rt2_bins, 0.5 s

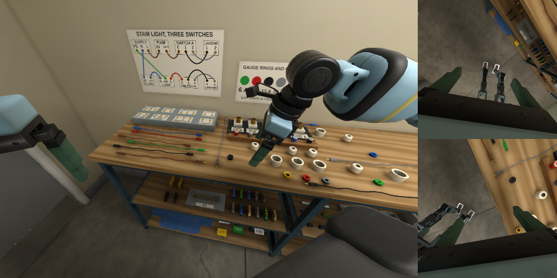R 420 -278 201, 18 18 -97, 71 -70 0, 110. L 403 159 289, 0 0 -100, 0 -100 0, 110. Base. Head -23 38. Camera 190 -33 471, 73 -30 -62, -38 -92 0

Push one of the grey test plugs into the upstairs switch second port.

0 128 127 128 128 128 128 0 129 132 124 127 126 121 93 128 128 128 128 128
